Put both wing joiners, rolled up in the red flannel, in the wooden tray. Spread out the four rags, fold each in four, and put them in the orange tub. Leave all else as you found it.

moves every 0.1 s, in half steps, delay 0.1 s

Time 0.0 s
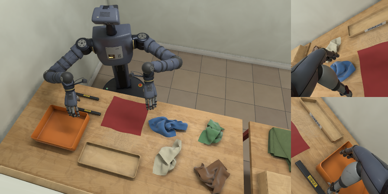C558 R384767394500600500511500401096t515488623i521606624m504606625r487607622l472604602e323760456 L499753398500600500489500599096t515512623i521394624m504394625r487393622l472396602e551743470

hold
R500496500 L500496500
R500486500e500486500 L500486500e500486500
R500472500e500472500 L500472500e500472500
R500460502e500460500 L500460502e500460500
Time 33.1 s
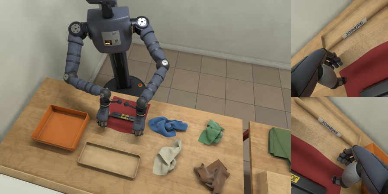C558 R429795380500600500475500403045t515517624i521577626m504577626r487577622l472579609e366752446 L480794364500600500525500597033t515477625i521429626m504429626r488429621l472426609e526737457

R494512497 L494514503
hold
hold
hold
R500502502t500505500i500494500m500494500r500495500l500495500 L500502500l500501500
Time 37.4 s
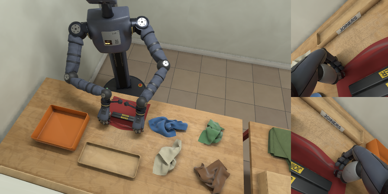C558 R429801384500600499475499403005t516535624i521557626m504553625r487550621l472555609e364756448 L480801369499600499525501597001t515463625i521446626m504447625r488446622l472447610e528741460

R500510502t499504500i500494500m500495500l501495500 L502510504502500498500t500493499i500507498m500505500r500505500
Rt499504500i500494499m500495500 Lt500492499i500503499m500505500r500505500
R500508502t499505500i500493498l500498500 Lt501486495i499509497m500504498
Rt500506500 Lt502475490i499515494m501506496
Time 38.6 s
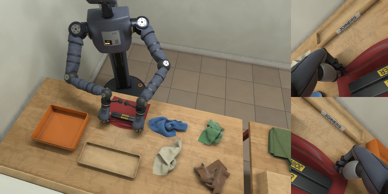C558 R429801385500600500475500403000t513547622i522547625m503545624r487547622l473549609e364756449 L480801370500600500525500597000t516460625i522448626m503452625r488453622l472451610e529741461

R501484506492500503500 L501486508492500503500
R503482508490500503500 L503482510492500503500
R503484510492500503500 L503482510492500503500
R503488510492500503500 L503486510490500503500
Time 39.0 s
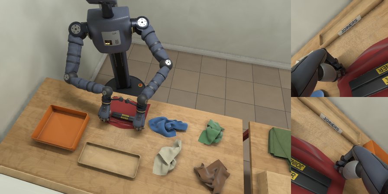C558 R429798386498600494475494403000t514547622i523548625m504545625r487547622l473549609e364756449 L481798372498600494525506597000t516460625i522448626m503452625r488453622l472451610e533741463

R503490510490500503500 L501490510490500503500
R503490512490500503500t502501500i498499499m500503500r500504500l500504500 L503490510490500503500
R501490510492500503500t501497501i499501500m500504500 L503490510492500503500
R503492510492498503500t500495501i499501500m499504501 L503492510492500501500
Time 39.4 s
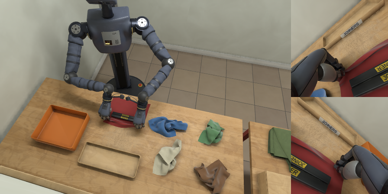C558 R430795388496599487475487404000t514547622i522551626m504547625r487548622l473551609e363757449 L481795373496599487525513596000t516460625i522448626m503452625r488453622l472451610e537742467

R503492508492500501500t500497500i500498500 L501492508492500501500
R503494506494500501500t500497500 L501494506494500503500
R501496506496500502500t500497500 L503496506496500502500
R500496504496500502500m500503501 L502498504496500500500
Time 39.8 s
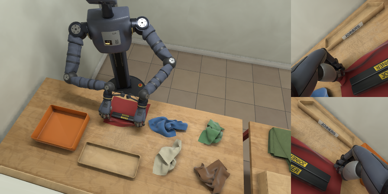C558 R430794389495598482476482405000t514546621i523551626m503548625r487550622l473553609e363757450 L482794375495598482525518595000t516460625i522448626m503452625r488453622l472451610e539743469

Ri500499500
Rt500497501m499503501
hold
hold
R500502500504500498500t501498500i501501500m500501500r500502500l500502500
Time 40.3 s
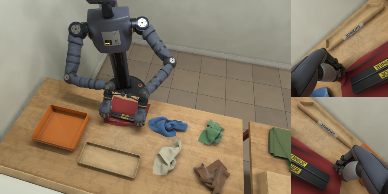C558 R430793389494598481476480405000t513543622i523550626m502551626r487550622l473553609e363757450 L482794375495598481525520595000t516460625i522448626m503452625r488453622l472451610e540744470

R498504498506500497500t501491501i501508501m500508500r500508500l499507501
R496504496506500497500t501484502i501512501m500514501r501510499l499512500
R496504496508500497500t501484501i500519502m500514500r500513500l500513500
R494506497510500497500i500511499m501510500r500510500
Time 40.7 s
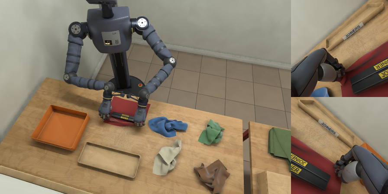C558 R430794389496599484476484404007t514535623i523555627m502558626r488557621l472560610e362757450 L482794375495598481525520595000t516460625i522448626m503452625r488453622l472451610e540744470

R493506495510500497500t500496500i499509499r500508500l501506500
R493506495510500497500
R495506494512500497500
R495506494512500497500t501500501i499500500
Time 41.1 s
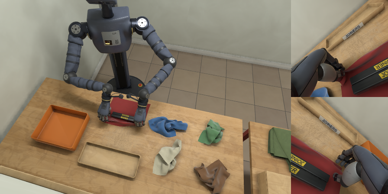C558 R429795388498600492475491403028t514525623i522568626m503568626r488568621l473570609e362757450 L482794375495598481525520595000t516460625i522448626m503452625r488453622l472451610e540744470

R496508496510500497500
R496512496506500497500t501501500i499499499m501500499
R494518497506500497500t500501500
R496516498
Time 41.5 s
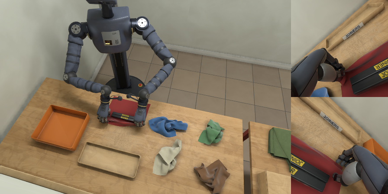C558 R428797388500600499475499403028t515525624i521568626m504568626r488569621l473570609e362757450 L482794375495598481525520595000t516460625i522448626m503452625r488453622l472451610e540744470

R498512500e498498498
R500508500
hold
hold
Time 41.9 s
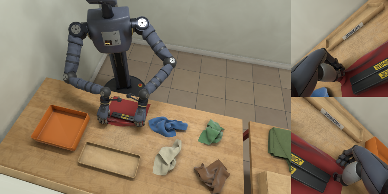C558 R428800387501600501475501403027t515526624i521568625m504568625r488569621l473570609e362757450 L482794375495598481525520595000t516460625i522448626m503452625r488453622l472451610e540744470

Rt501503500r500495500l500496500
Rt501507499i500497500m500499500
R500502500t501510498i500496499m500498499l500496500
Rt500497500i500501500m500500501r500503500l500503500
R500500500m500501501
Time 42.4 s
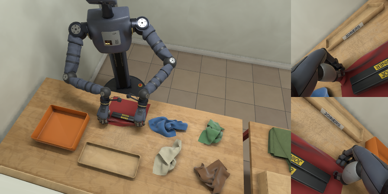C558 R428800387501600500475501403020t516532623i521565625m504567625r488564621l473566609e362757450 L482794375495598481525520595000t516460625i522448626m503452625r488453622l472451610e540744470

hold
hold
hold
hold
Rm500499500l500499500
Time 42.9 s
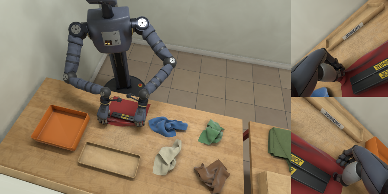C558 R428800387501600500475501403027t515526624i521568625m504568626r488568621l473570609e362757450 L482794375495598481525520595000t516460625i522448626m503452625r488453622l472451610e540744470

Rt500504501i500496501m500495500r500496500l500495500
R500502502
R500504504t500504500i500495500m500494500r500496500l500495500
Rt500506500i500493500m500494500r500496500l500494500
R500506504t500506500i500493500m500494500r500496500l500494500
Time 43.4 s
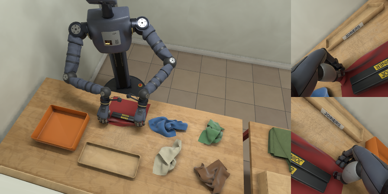C558 R428801388501600500475500403018t515530625i521563626m504562626r488564621l473564610e362757450 L482794375495598481525520595000t516460625i522448626m503452625r488453622l472451610e540744470

R500506504i500494500m500494500r500496500l500494500
Rt500506500i500493500m500494500r500496500l500494500
R500506504t500506499i500492499m500494499r500496500l500494500
R501508506t500507499m500494499r500495500l500494500
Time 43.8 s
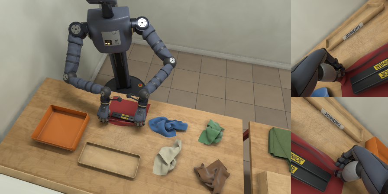C558 R428800388501600500475500403006t514535625i521557627m504554626r488559621l473556610e362757450 L482794375495598481525520595000t516460625i522448626m503452625r488453622l472451610e540744470

Rt500507499i500499499m500494499r500495500l500494500
R500506504t500502499r500495500
Rt501507498i499495499m500498499r500492500
Rt501513496i499491498m500497498
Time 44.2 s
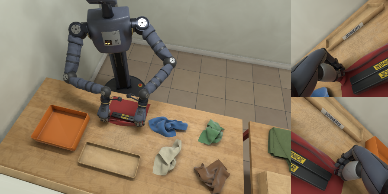C558 R428800389501600500475500403002t515536625i521554626m504552626r488552622l472550610e362757450 L482794375495598481525520595000t516460625i522448626m503452625r488453622l472451610e540744470

Rt501518494i499489497m500496498
hold
Rm501495497
Rt501518494
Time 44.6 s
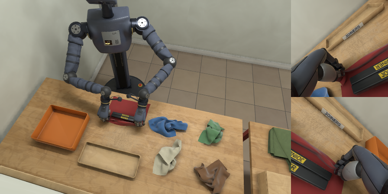C558 R428800389501600500475500403000t515537625i521551626m503552626r488547622l473549610e362757450 L482794375495598481525520595000t516460625i522448626m503452625r488453622l472451610e540744470

hold
Rm500495498
Ri499490496
R498504502498500500500 L500500500
R498498504496500502500 L500498502498500500500
R500492504494500503500 L502498504496500500500
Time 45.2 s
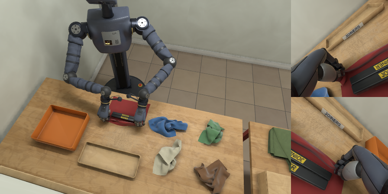C558 R428800389501600499475500403000t516538625i521552626m503551626r488547622l473549610e361757450 L482794375495598481525520595000t516460625i522448626m503452625r488453622l472451610e540744470

R500486504492500503500 L503498506496500502500
R501482506490500505500m501496498 L503496508496500502500
R501482508490500505500 L501496508496500502500
R503484508490502503500 L501498508496500500500
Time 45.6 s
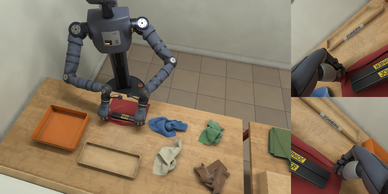C558 R428798390498600494475494403000t515539625i521552626m504550625r488547622l473549610e361757450 L482793376494597478524522594000t516460625i522448626m503452625r488453622l472451610e542745472

R503488506490502503500 L501498508494500501500
R503490508488500503500 L503498508494500503500
R501492510488500503500 L505498508496500502500
R501492510490500503500 L503498508496500500500
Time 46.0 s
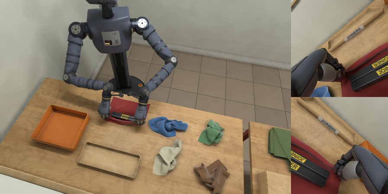C558 R429795391496599486475485404000t515539625i521552626m504550625r488547622l473549610e361758450 L482792377493596475524526593000t516460625i522448626m503452625r488453622l472451610e543746474

R503492508490500503500 L501498508496500500500
R503494508490500503500 L501500508496500502500
R503494510490500503500 L503500508494500503500
R503494512488500503500 L503500510494500501500
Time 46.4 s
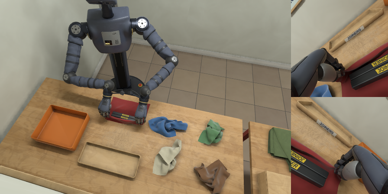C558 R429793392494597479475478406000t515539625i521552626m504550625r488547622l473549610e361758451 L483792379492596472524529593000t516460625i522448626m503452625r488453622l472451610e545747477

R503496514488500503500 L503498510496500500500
R503498514490500503500 L501498508496500500500
R503500512492500503500 L501500506496500500500
R503500510494500501500 L501502506
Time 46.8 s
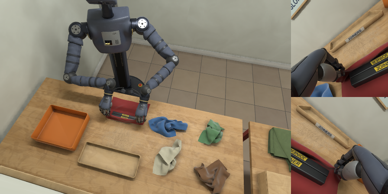C558 R429792395492595471476470408000t515539625i521552626m504550625r488547622l473549610e361759452 L483792381492595468524533592000t516460625i522448626m503452625r488453622l472451610e546748479

R501500508496500500500 L502500504498500502500
hold
L500500502498500500500
hold
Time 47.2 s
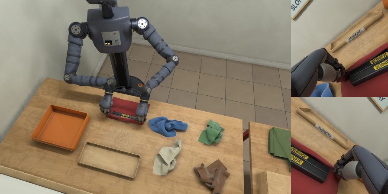C558 R430792396491594468476466409000t515539625i521552626m504550625r488547622l473549610e361760453 L484792382491594467523534591000t516460625i522448626m503452625r488453622l472451610e547749480

hold
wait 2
R500498500498500500500
hold
hold
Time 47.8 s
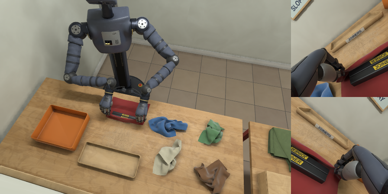C558 R430792396491594467476466409000t515539625i521552626m504550625r488547622l473549610e361760453 L484792382491594467523535591000t516460625i522448626m503452625r488453622l472451610e547749481

hold
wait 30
R500502504 L500500504
R501502510 L503500510
R503504514500498500500e498498500 L505502514
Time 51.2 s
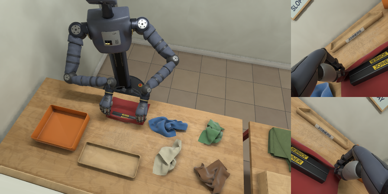C558 R430792397491594467476466409000t515539625i521552626m504550625r488547622l473549610e361760453 L484792382491594467524535591000t516460625i522448626m503452625r488453622l472451610e547749481

R503504516 L506504518
R503506516498500500500 L504506520
R503508516 L506508520502500500500
R503506516 L506508520
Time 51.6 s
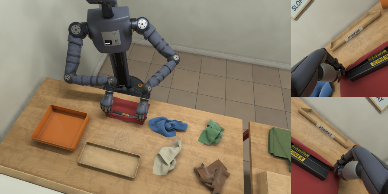C558 R430794400491594466477465409000t515539625i521553626m504550625r488547622l473549610e360761453 L485793386491594467523535591000t516460625i522448626m503452625r488453622l472451610e548749484

R503506516 L506506520
R503506514 L503506516
R503506508 L503504510
R500502504
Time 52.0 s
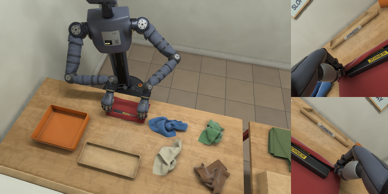C558 R431795403491594466477465409000t515539625i521552626m504550625r488547622l473549610e361762454 L486795390491594467524534591000t516460625i522448626m503452625r488453622l472451610e550750487

hold
hold
hold
R500502500502500500500 L500500502
L500502502502500498500
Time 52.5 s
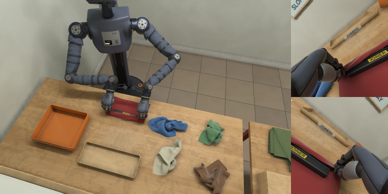C558 R431795403491594466477465409000t515539625i521552626m504550625r488547622l473549610e361762454 L486795390491594467524534591000t516460625i522448626m503452625r488453622l472451610e550750487

R500502502504500500500 L500502502504500498500
R500502504506500499500 L500502502506500499500
R501502506506500499500 L502504504506500499500
R501502506506500497500 L502504504504500498500
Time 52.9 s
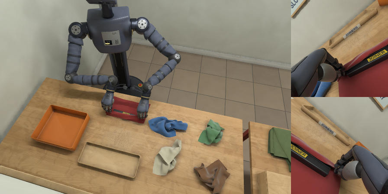C558 R431795404492595470476468408000t515539625i521552626m504550625r488547622l473549610e361763455 L486795390492595470524531592000t516460625i522448626m503452625r488453622l472451610e550749486

R500502504506500497500 L502504504504500498500
R498504504506500499500 L500504504506500497500
R498504504506500499500 L502504502506500499500
R500502502506500499500 L502504502504500500500
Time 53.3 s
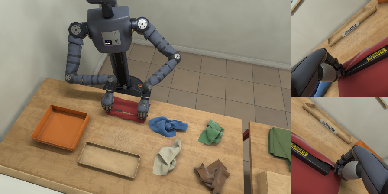C558 R431796405493596473476473407000t515539625i521552626m504550625r488547622l473549610e361763455 L486796391493596474524527593000t515460625i522448626m503452625r488453622l472451610e551748486

R500502502 L502504502504500498500
R500502502502500500500 L500504502
L500504502502500500500
hold
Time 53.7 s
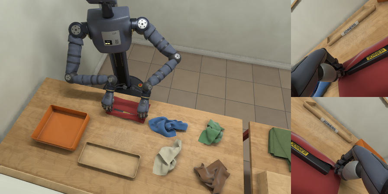C558 R431796405493597476476475406000t515539625i521552626m504550625r488547622l473549610e361763455 L486796392494597476524525594000t515459625i522448626m503452625r488453622l472451610e551748485

hold
hold
Rt501515494i499490496m500497498r500501500 Lt503470486i498518492m502506496r500499500l500499500
Rt501508496i500497498m500502499r499506501l499505500 Lt502483493i499508497m501499498r500494500l500495500
Rt500498499i500505499m500509500r500507499l498514501 Lt501500498i500494500m501490500r500489500l499488500
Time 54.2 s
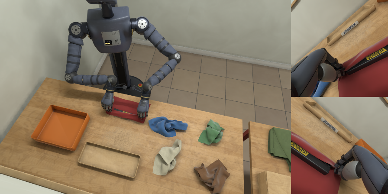C558 R431796405493597476476475406000t515539625i521552626m504550625r488547621l473549610e361763455 L486796392494597476524525594000t515459625i521448626m503452625r488453622l472451610e551748485

Rt500493500i500512501m500512501r500511500l500513500 Lt500509499i501489500m500487500r500486500l500485500
Rt500491501i500510500m500510501r501508499 Lt500511500i500487500m500489501r500489500l500490500
Rt500494501i500506500r500509501l501504499 Li500491498m500494500l501495500
Rt500498500i500500499m500501500 Lt500503500i500497499
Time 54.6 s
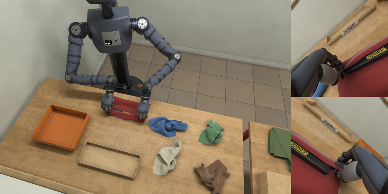C558 R431797405493597476476475406013t515533624i521562626m504561625r488558621l472562610e361763455 L487796392494597476524525594012t515466624i521439626m504439625r488439621l472437610e551748485

Li500502500
Rr500501500l500501500
Lm500501500
hold
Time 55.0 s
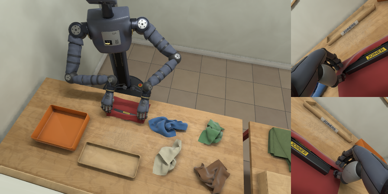C558 R431796405493597476476475406016t515532624i521562625m504562625r488563622l472565609e361763455 L487796392494597476524525594017t515469624i521437626m504437625r488437622l472436610e551748485

hold
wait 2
R500496500504500498500t500493500i500507500m500507500r500507500l500507500 L500496500504500500500t500507500i500493499m500492500r500493500l500492500
R500490500508500497500t500485500i500515500m500515500r500514500l500513500 L500492500506500497500t500515500i500485499m500484500r500489500l499485500
R500486500510500497500t500484500i500516500m500516500r500514500l500513500 L500486498508500497500t500516500i500485500m500484500r500488500l500485500
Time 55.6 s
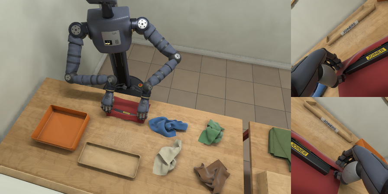C558 R432796405494597478476477406023t515528624i521566625m504566625r488567622l472569609e361763455 L487796392494597478524523594024t515472624i521434625m504434625r488433622l472431610e551747485

R500484502510498497500i500510500m500510500r500510500l500510500 L500482498512500497500r500489500l500490499
R502484500512496497500e497488488 L500482500512502497500
R502484498512494497500 L498484500512506497500t500501500e500474480
R502484498510492497500 L496486498510510497500i500499500r500499500
